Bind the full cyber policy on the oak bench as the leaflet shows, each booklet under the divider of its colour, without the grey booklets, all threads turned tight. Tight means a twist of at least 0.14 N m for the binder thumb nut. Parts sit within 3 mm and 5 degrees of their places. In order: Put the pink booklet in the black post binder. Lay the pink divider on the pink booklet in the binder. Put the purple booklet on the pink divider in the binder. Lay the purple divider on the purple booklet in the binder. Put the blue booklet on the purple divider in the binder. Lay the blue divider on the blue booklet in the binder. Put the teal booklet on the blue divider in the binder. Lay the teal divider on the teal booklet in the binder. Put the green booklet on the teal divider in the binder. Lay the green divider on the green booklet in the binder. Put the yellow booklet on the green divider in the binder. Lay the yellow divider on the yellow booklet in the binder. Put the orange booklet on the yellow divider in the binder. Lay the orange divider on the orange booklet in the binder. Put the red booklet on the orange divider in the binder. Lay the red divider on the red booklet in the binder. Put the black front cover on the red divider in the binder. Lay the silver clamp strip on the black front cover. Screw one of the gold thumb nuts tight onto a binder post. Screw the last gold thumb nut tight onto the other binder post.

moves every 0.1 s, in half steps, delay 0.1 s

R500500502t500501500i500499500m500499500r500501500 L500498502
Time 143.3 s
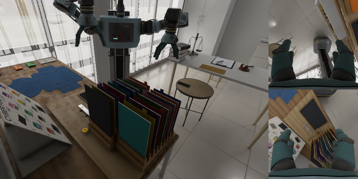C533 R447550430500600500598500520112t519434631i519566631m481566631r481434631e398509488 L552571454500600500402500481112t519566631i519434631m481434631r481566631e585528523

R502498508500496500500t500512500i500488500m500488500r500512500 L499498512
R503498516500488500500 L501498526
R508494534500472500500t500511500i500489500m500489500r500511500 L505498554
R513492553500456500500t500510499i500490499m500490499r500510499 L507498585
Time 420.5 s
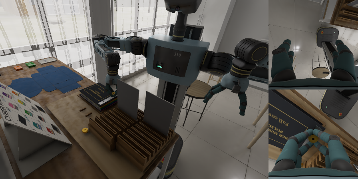C533 R475623424500600500597500477000t519493631i519507630m481507631r481494631e444566494 L596585361500600500415500553112t519566631i519434631m481434631r481566631e666560372

R500500502500590500500
hold
R502500502500514500500
hold
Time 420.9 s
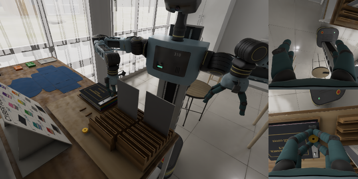C533 R475623424500600500568500427000t519494631i519507630m481507631r481494631e444566494 L596585361500600500415500553112t519566631i519434631m481434631r481566631e666560372

hold
hold
R500500502500492500500t500501499i500498499m500498499r500501499
R500500502500456500500t500497500i500503500m500502500r500497500
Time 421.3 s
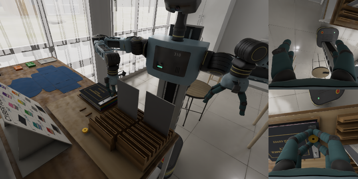C533 R475623424500600500567500426000t519493631i519507630m481507631r481494631e444566494 L596585361500600500415500553112t519566631i519434631m481434631r481566631e666560372

R500500502500416500500t500494500i500506500m500506500r500493500
R502500502500386500500t500494500
R502500502500376500500m500505500e500494498 Le500502500
R502500502500374500500m500502500
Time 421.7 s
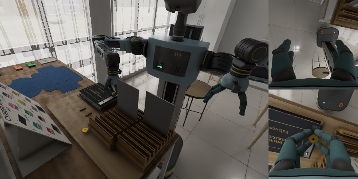C533 R475623424500600500595500468007t519488631i519512630m481512631r481488631e444566494 L596585361500600500415500553112t519566631i519434631m481434631r481566631e666560372

R500498502498372500500
R500498502498372500500
R500498502500372500500
R502500502500372500500
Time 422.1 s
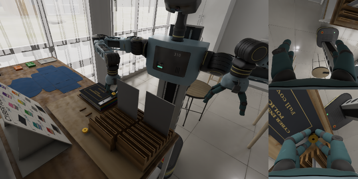C533 R475623424500600500590500544009t519487631i519513630m481513631r481487631e444565494 L596585361500600500415500553112t519566631i519434631m481434631r481566631e665560372

R502500500500372500500
R500500500498374500500
R500498502498374500500
R500498502498374500500
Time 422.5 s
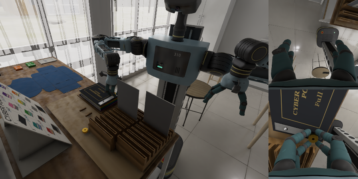C533 R475623424500600500533500594009t519487631i519513630m481513631r481487631e444566494 L596585361500600500415500553112t519566631i519434631m481434631r481566631e665560372

R502498502500372500500
R502500502500372500500
R500500502500372500500e498494498
R500500502498372500500
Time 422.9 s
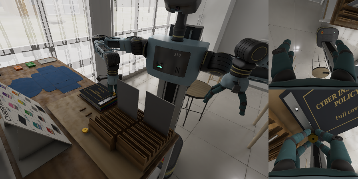C533 R475623424500600501457500590009t519487631i519513630m481513631r481487631e444566494 L596585361500600500415500553112t519566631i519434631m481434631r481566631e665560372

R500498502498374500500
R502498502498374500500
R500498502500372500500
R500500502500372500500
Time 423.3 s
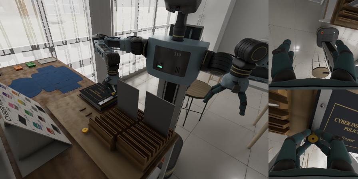C533 R475623424500600500406500535009t519487631i519513630m481513631r481487631e444565494 L596585361500600500415500553112t519566631i519434631m481434631r481566631e666560372

R500500502500372500500
R502500502498374500500
R502498502498372500500
R500498500500372500500
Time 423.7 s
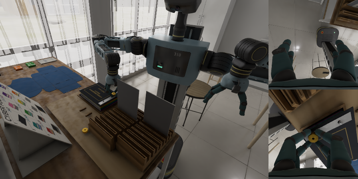C533 R475623424500600500409500459009t519487631i519513630m481513631r481487631e444566494 L596585361500600500415500553112t519566631i519434631m481434631r481566631e666560372

R500500500500372500500
R500500500500374500500
R500500502500374500500e498494498
R502498502500372500500
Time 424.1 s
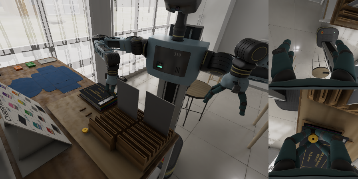C533 R475623424500600500464500407009t519487631i519513630m481513631r481487631e444566494 L596585361500600500415500553112t519566631i519434631m481434631r481566631e666560372

R502498502500380500500
R502500502500416500500
R500500502500458500500
R500500502500486500500
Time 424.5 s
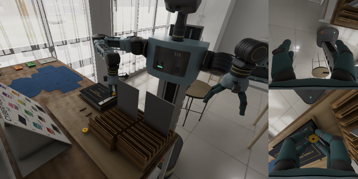C533 R475623424500600500527500404009t519487631i519513630m481513631r481487631e444565494 L596585361500600500415500553112t519566631i519434631m481434631r481566631e666560372

hold
hold
Rt500504500i500496500m500495500r500504500
R502500502500502500500
Rt500505500m500495500r500504500
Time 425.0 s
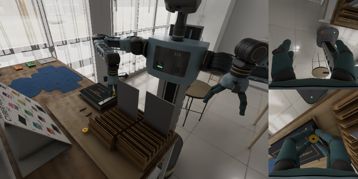C533 R475623424500600500530500405006t519489631i519511630m481511631r481488631e444565494 L596585361500600500415500553112t519566631i519434631m481434631r481566631e666560372

R500498502500510500500t500505500i500496500m500495500r500504500
R500498502500544500500t500505500m500495500r500504500
R500498502500584500500i500496501r500504500
R502500502500612500500t500501500i500498500m500499499r500502500
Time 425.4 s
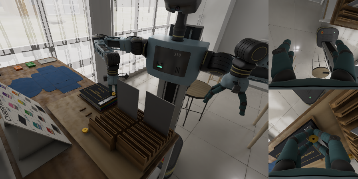C533 R475623424500600500515500401000t519494631i519508631m481507632r481492631e444565494 L596585361500600500415500553112t519566631i519434631m481434631r481566631e666560372

R500500500500622500500t500504498i500495498m500493497r500505498
R500500502500626500500
R500500502500628500500r500505498
R500500502500628500500
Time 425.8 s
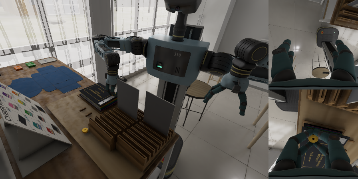C533 R475623424500600500444500417000t519494631i519507631m481507631r481494631e444566494 L596585361500600500415500553112t519566631i519434631m481434631r481566631e666560372

R500500502500628500500
R500500502500628500500e498494498
R500498502500628502500
R500498502500628502500
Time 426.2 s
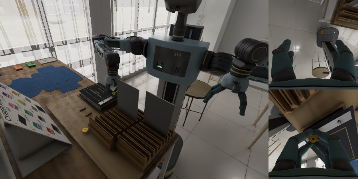C533 R475623424500600500402500480000t519494631i519507631m481506631r481494631e444566494 L596585361500600500415500553112t519566631i519434631m481434631r481566631e666560372

R502500502500626500500
R500500502500626500500
R500500502500628500500
R500498502500628500500
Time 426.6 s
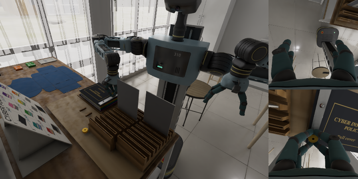C533 R475623424500600500416500554000t519494631i519507631m481506631r481493631e444565494 L596585361500600500415500553112t519566631i519434631m481434631r481566631e665560372

R500498502500628500500
R500500502500628500500
R502500502500628500500
R502500502500628502500
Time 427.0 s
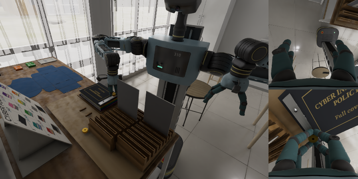C533 R475623424501600500479500598000t519494631i519507631m481506631r481493631e444566494 L596585361500600500415500553112t519566631i519434631m481434631r481566631e665560372

R500500502500626500500e498496496
R500500502502626500500
R500498502500628500500
R500498502500628500500
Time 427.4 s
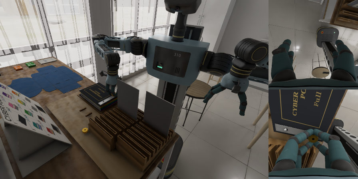C533 R475623424500600500553500585000t519494631i519507631m481506631r481494631e444565494 L596585361500600500415500553112t519566631i519434631m481434631r481566631e665560372

R500500502500628500500
R500500502500628500500
R500500502500628500500
R500498502500628500500
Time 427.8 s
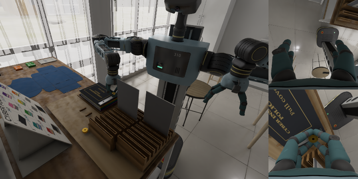C533 R475623424500600500598500522000t519494631i519507631m481506631r481494631e444566494 L596585361500600500415500553112t519566631i519434631m481434631r481566631e665560372

R500498502500628500500
R500500502500628500500e498496498
R500500502500620500500
R502500502500584500500
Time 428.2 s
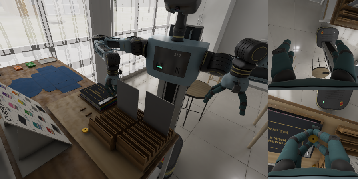C533 R475623424500600500585500447000t519494631i519507631m481507632r481494631e444566494 L596585361500600500415500553112t519566631i519434631m481434631r481566631e665560372

hold
hold
R500498502
hold
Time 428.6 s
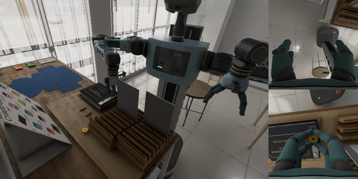C533 R475623424500600500568500426000t519494631i519507631m481506632r481494631e443566494 L596585361500600500415500553112t519566631i519434631m481434631r481566631e665560372

Rt500503499i500497499m500496498r500503499
Rt500501500i500499500m500499499r500501500
R500500502500492500500t500494500i500506500m500506500r500494500
R500500502500458500500t500493500m500506500r500494500
R502500502500418500500m500506500r500494500
R502498502500388500500i500503500m500503500
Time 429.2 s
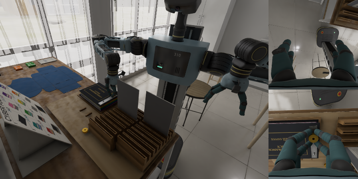C533 R475623424500600500577500437006t519489631i519511631m481511631r481489631e444566494 L596585361500600500415500553112t519566631i519434631m481434631r481566631e665560372

R502498502500376500500
R500498502500372500500
R500500502500372500500
R500500502500372500500
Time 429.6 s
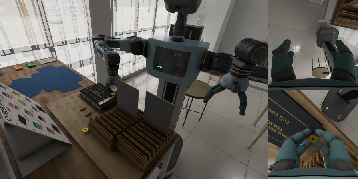C533 R475623424500600500600500506010t519487631i519513631m481513631r481487631e444566494 L596585361500600500415500553112t519566631i519434631m481434631r481566631e665560372

R502500502500372500500
R502498502500372500500e498494498
R502500502500374500500
R500498500498374500500
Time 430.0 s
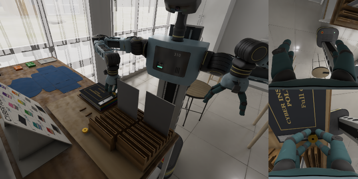C533 R475623424500600500566500575010t519487631i519513631m481513631r481487631e444566494 L596585361500600500415500553112t519566631i519434631m481434631r481566631e665560372

R500500500498374500500
R500500502500372500500
R500500502500372500500
R500498502500372500500
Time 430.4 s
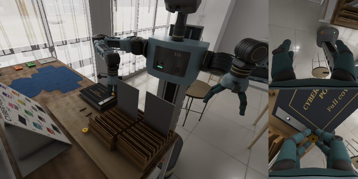C533 R475623424500600500495500600010t519487631i519513631m481513631r481487631e444565494 L596585361500600500415500553112t519566631i519434631m481434631r481566631e665560372

R502498502500372500500
R502500502500372500500
R502500502498374500500
R500500502498374500500
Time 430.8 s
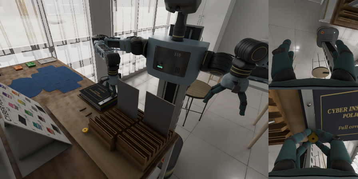C533 R475623424500600500426500567010t519487631i519513631m481513631r481487631e444566494 L596585361500600500415500553112t519566631i519434631m481434631r481566631e665560372

R500498502500374500500e498494500
R500498502500372500500
R500498500500372500500
R500500502500372500500
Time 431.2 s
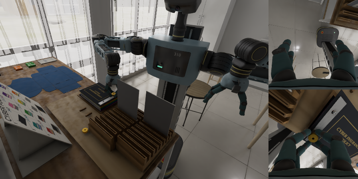C533 R475623424500600500400500496010t519487631i519513631m481513631r481487631e444565494 L596585361500600500415500553112t519566631i519434631m481434631r481566631e666560372

R502500502500372500500
R502500502500372500500
R500500502500372498500
R500500502500374498500
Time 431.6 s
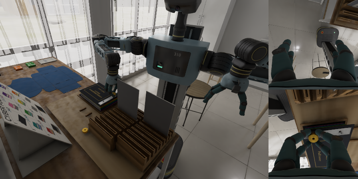C533 R475623424500600500432500427010t519487631i519513631m481513631r481487631e444565494 L596585361500600500415500553112t519566631i519434631m481434631r481566631e666560372

R500498502500374500500
R502498500500374500500
R502498500500380500500
R500500500500416500500
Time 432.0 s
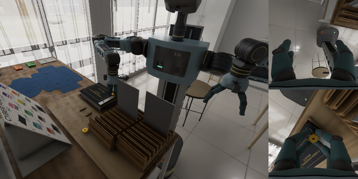C533 R475623424500600500502500400010t519487631i519513631m481513631r481487631e444566494 L596585361500600500415500553112t519566631i519434631m481434631r481566631e666560372

R500500502500456500500
hold
hold
hold
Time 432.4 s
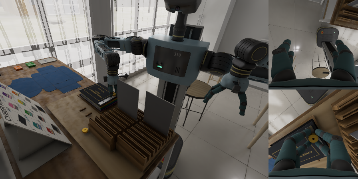C533 R475623424500600500530500405010t519487631i519513631m481513631r481487631e444566494 L596585361500600500415500553112t519566631i519434631m481434631r481566631e666560372

Rt499505500i500495500m500494500r500505500
R500500502500502500500
Rt500505500m500494500r500505500
R500500502500510500500t500506500i500495500m500494500r500505500
R502498502500544500500i500495500r500505500
